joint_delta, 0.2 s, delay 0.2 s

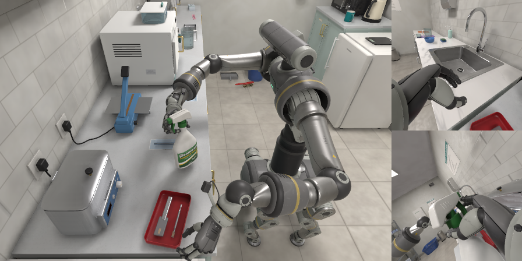R joints 110 -2 -105 60 -142 -37 -45, 606 290 242, -62 78 -6, 74 61 27, 78, tips 10 14 105, 21 106 95, 3 103 105, -11 41 95, -22 37 86. L joints 1 78 31 87 -130 54 -89, 590 669 148, 68 -14 -72, -19 -98 0, 29, tips 12 -19 104, 20 -60 105, 6 -60 106, -9 -34 55, -18 -33 50. Torso joints 203. Camera 555 977 803, 0 -76 -65, -100 0 0

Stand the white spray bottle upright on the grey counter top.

R486502507500500496482485t495520496i500500500m500500500r502491494l506495496 L500500500500500500500500t500500500i500500500m500500500r500500499l500500500
